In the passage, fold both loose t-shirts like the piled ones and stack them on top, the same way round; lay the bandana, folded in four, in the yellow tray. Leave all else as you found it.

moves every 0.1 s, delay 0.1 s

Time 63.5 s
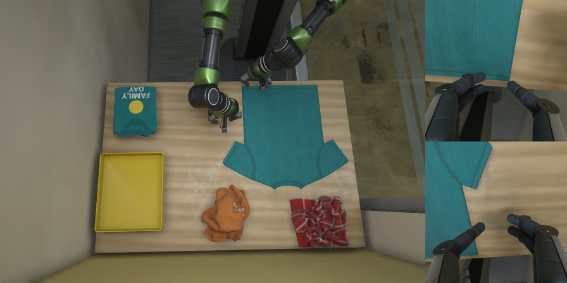C577 R515745327500600500400500498038t500472645i512527647m488527647e510662408 L547751367500600500400500499038t500528646i512473647m488473647e617670431

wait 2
Re500505503 Le500504500
R500500501 L500500501
Re501512505 Le502510502
Re501514505 Le502512503
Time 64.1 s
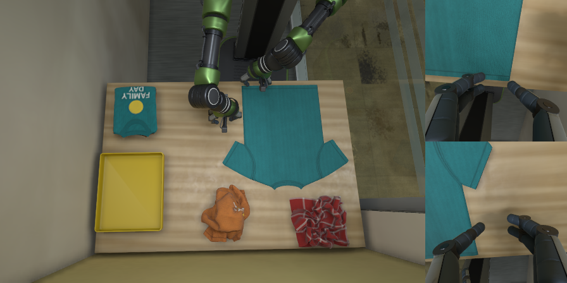C577 R515745327500600500400500498038t500472645i512527647m488527647e510664409 L547751367500600500400500499038t500528646i512473647m488473647e618672431

Re501518506 Le502515503
Re501518505 Le502516503
Re501520505 Le502518503
Re501522505 Le502520503
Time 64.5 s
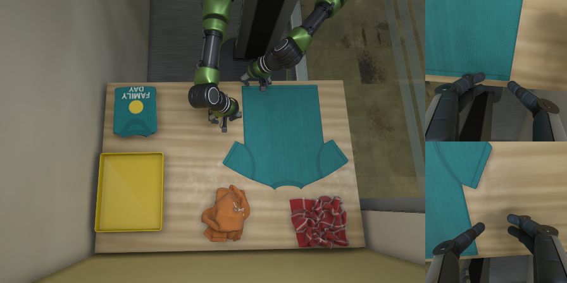C577 R515745327500600500400500498038t500472645i512527647m488527647e510670410 L547751367500600500400500499038t500528646i512473647m488473647e619678432

Re501524505 Le502522503
Re501525505 Le502523502
Re501526504 Le502524502
Re500526503 Le501525501
